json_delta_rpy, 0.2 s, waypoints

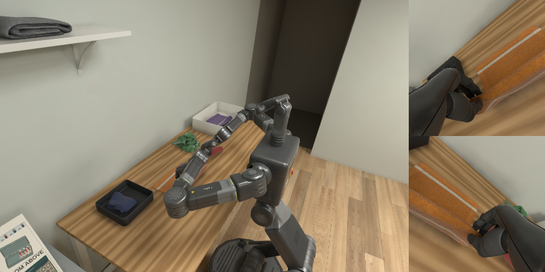R 426 -122 155, -3 0 -100, 100 1 -3, 1, tips 23 44 122, 22 62 126, 4 58 125, -12 53 122, -28 55 109. L 423 132 155, -3 -1 -100, -100 -1 3, 2, tips 14 -43 122, 21 -61 126, 3 -59 126, -13 -52 122, -28 -54 109. Base. Camera -153 1007 1052, 41 -76 -50, -87 -50 5

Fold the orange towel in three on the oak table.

{"right": {"position": {"x": -32.5, "y": -2.4, "z": -22.0}, "rotation": {"roll": -0.2, "pitch": -1.7, "yaw": 0.0}, "grip": 0.00, "thumb": {"thumb_x": -1.7, "thumb_y": 32.9, "thumb_z": -20.3}, "index": {"index_x": -2.9, "index_y": -26.3, "index_z": -11.4}, "middle": {"middle_x": 0.9, "middle_y": -11.9, "middle_z": -5.8}, "ring": {"ring_x": 0.0, "ring_y": -0.1, "ring_z": 0.0}, "little": {"little_x": 0.1, "little_y": 0.0, "little_z": 0.0}}, "left": {"position": {"x": -33.1, "y": 0.9, "z": -22.0}, "rotation": {"roll": 0.3, "pitch": -1.5, "yaw": 0.0}, "grip": 0.00, "thumb": {"thumb_x": 6.7, "thumb_y": -34.7, "thumb_z": -21.1}, "index": {"index_x": -0.9, "index_y": 26.8, "index_z": -12.1}, "middle": {"middle_x": 1.5, "middle_y": 14.1, "middle_z": -7.0}, "ring": {"ring_x": 0.0, "ring_y": -0.7, "ring_z": 0.0}, "little": {"little_x": 0.1, "little_y": 0.0, "little_z": 0.0}}, "base": {"forward": 0.0, "left": 0.1, "turn_left": 0.0}}
